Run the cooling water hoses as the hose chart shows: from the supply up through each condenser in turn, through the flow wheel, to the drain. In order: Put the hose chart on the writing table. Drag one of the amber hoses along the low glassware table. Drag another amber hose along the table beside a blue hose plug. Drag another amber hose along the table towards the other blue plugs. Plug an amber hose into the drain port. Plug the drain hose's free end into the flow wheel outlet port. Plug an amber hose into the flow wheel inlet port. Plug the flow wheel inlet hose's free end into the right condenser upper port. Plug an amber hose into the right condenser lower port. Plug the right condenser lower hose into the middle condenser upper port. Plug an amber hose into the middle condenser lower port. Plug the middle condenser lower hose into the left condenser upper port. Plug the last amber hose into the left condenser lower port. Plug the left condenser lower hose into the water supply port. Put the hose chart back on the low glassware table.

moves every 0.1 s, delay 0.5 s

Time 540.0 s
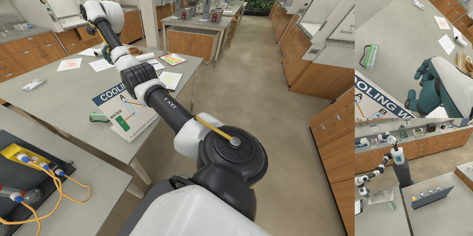C550 R419574402512599494413513547014t517527607i517568608m506544574r490540566l479539560e470554330 E445549

hold
hold
hold
hold
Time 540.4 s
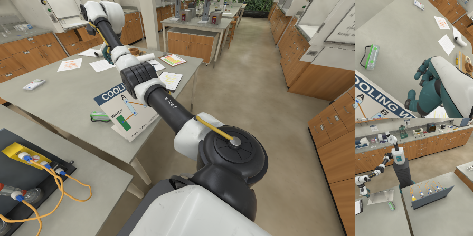C550 R420574403512599494413513547014t517527607i517568608m506544574r490540566l479539560e472553332 E445549

hold
E506500
E525500
E555500
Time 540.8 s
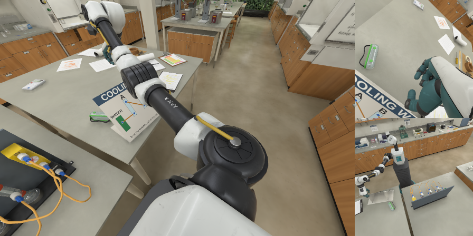C550 R420574403512599494413513547014t517527607i517568608m506544574r490540566l479539560e471553332 E445549

E589500
E618500
E638500
E646500
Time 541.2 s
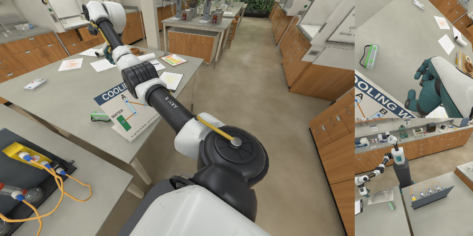C550 R426574405512599494414513549014t517527607i517568608m506544574r490540566l479539560e474553333 E446549

E643500
E627500
E601500
E566500
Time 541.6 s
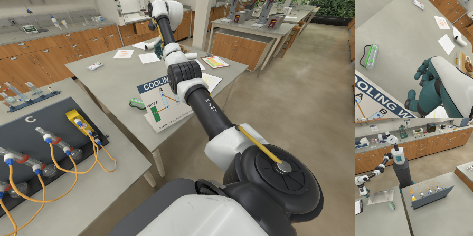C550 R510574420508599489444513582014t517527607i517568608m506544574r490540566l479539560e522553334 E472549

hold
hold
hold
hold
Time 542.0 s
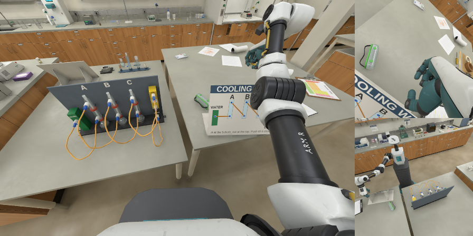C550 R619574380500599487501513599014t517527607i517568608m506544574r490540566l479539560e580553302 E507549

hold
hold
hold
Rt500499501i500501502m500500501
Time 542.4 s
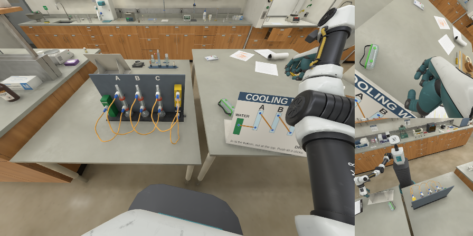C550 R631574370499599487509513599014t517527607i517568608m506544574r490540566l479539560e585553296 E511549

Rt501493509i499510511m499501513r500500504l500499502
Rt502479517i501524517m498512534r499503528l502496514
Rt501468516i502533513m498542547r497531552l498512540
Rt498470508i504526505m499554537r495558550l493544546
Ri504513499m500546517r499559528l491564529
Rt497492498i502504499m500528503r500534507l495551506
Rm500513500r502516498l499526494
Rt499498499r500509498l500511495
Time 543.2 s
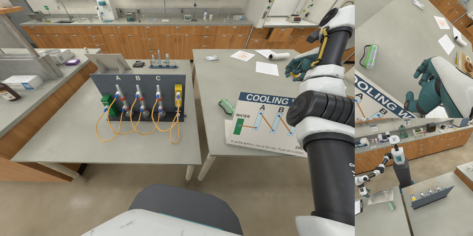C550 R631574370499599487509513599037t519514620i517585623m505548598r490539582l480535568e585553296 E512549

hold
hold
hold
hold
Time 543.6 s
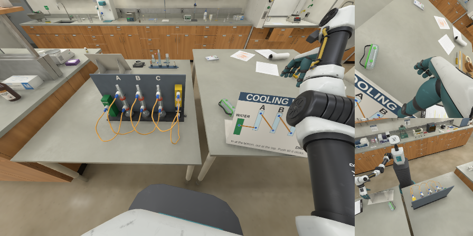C550 R631574370499599487509513599096t516489624i521605624m504602626r487599623l472597606e585553296 E512549

hold
hold
hold
hold
hold
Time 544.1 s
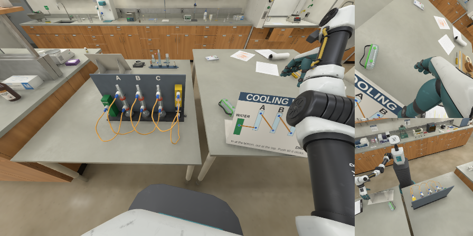C550 R631574370499599487509513599096t515488623i521606624m504606626r487607621l472604602e585553296 E512549

hold
R498491498t500516502i500485502m500490500r500489500l501493504
R498486498t500518502i500484502m500488500r500487500l501492504
R496495495501499500500i500486501m500489500r500488500l501492504
R493511491t500511500i500491500m500489500r500488500l500492503
R494523487500499500500t500510500i500491500m500488500r500488500l500492503
R496525485t500505500i500491500m500488500r500488500l500492502
R496522485t500504500i500497500m500495500r500495500l500492501
R496514488t500502500i500497500m500495500r500496500l500494500
R496506493l500495500
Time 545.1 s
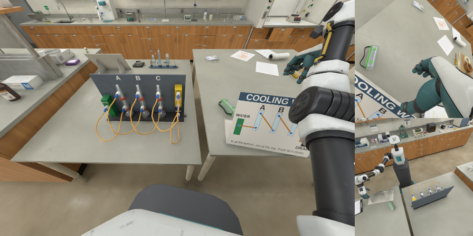C550 R630573369499599487508513599072t515505625i521590626m504594626r487594621l473596606e586557295 E512549

Rt500507499i500495499m500497499l500498500
Rt500501500i500499500m500499500
hold
Ri500502500
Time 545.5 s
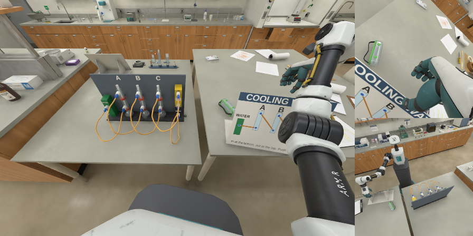C550 R629583364499599488508512599055t515512625i521581626m504582626r487582622l473585609e588572292 E512549

hold
hold
R500497498
hold
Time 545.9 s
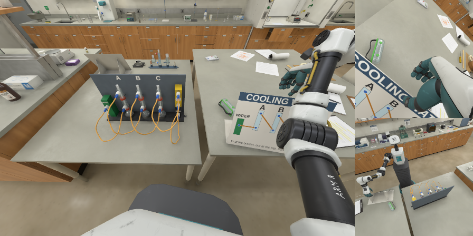C550 R628584363499599487507513599048t515516624i521578626m504579625r487580621l472582609e588573291 E512549

hold
hold
R497506495
R496514490
R496521486
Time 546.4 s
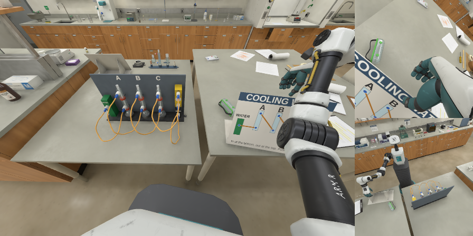C550 R629584363499599487507513599050t515514625i521580625m504580626r487580621l472582609e588573291 E512549

R497522486
R497518488
R497512491
R497505495
hold
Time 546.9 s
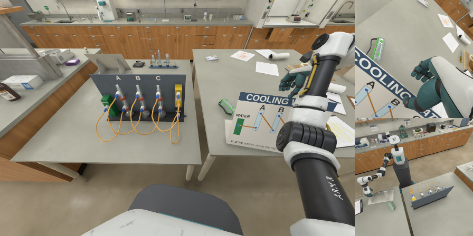C550 R628589360499599487508513599050t515514625i521580625m504580626r487580621l472582609e589580288 E512549

hold
Rt500505500i500495500m500494500r500495500l500495500
hold
Rt500505500i500495500m500494500r500495500l500495500
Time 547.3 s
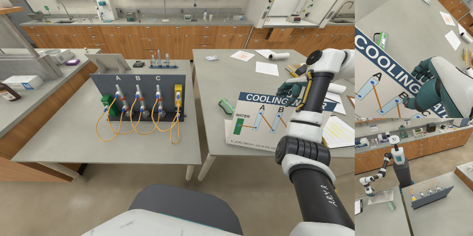C550 R627596357499599487507513599050t515514625i521580625m504580626r487580621l472582609e590588284 E512549

Rt500505500i500495500m500494500r500495500l500495500
Rt500505500i500495500m500494500r500495500l500495500
Rt500505500i500495500m500494500r500495500l500495500
Rt500505500i500495500m500494500r500495500l500495500
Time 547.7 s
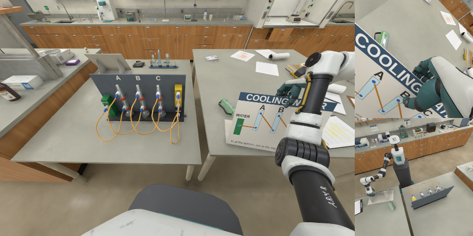C550 R627596357499599487507513599043t515517625i521576625m504575626r487576622l472578609e590587284 E512549

Rt499505500i500495500m500494500r500495500l500495500
Rt499505500i500495500m500494500r500495500l500495500
Rt500506500i500494500m500494500r500495500l500495500
Rt500506500i500494500m500494500r500495500l500495500
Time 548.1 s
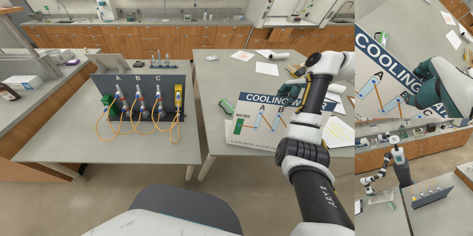C550 R627596357499599487507513599032t516523625i521570625m504568626r487571622l472573609e590587284 E512549

Rt500506500i500494500m500494500r500495500l500495500
Rt500506500i500494500m500496500r500495500l500495500
Rt500506499i500494499m500500499r500495500l500495500
Rt500506499i500494499r500495500l501495500
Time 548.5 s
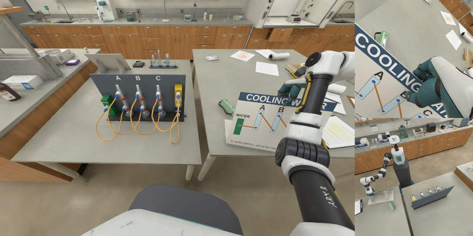C550 R627596357499599487507513599019t515529625i521564626m504561626r487565622l472567609e590587284 E512549

Rt500506500i500499500r500495500l501495500
Rt500504500r500495500l500495500
Rt500504499i500496499m500499500r500496500l500496500
Rt502516492i500488495m500495498r500497499l500498499
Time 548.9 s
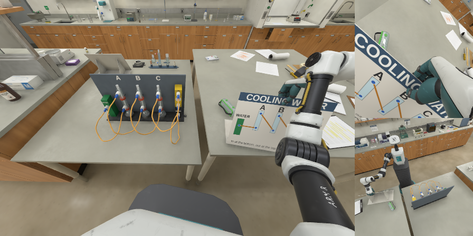C550 R627596357499599487507513599006t515536625i521558626m504557626r487559622l472560609e590587284 E512549

Rt504528485i499483492m500492496r501495498l501497499
Rt504532482i499483492m500492496r501495498
R498496496i499483492
R497494492502500500500t504529484i499482492
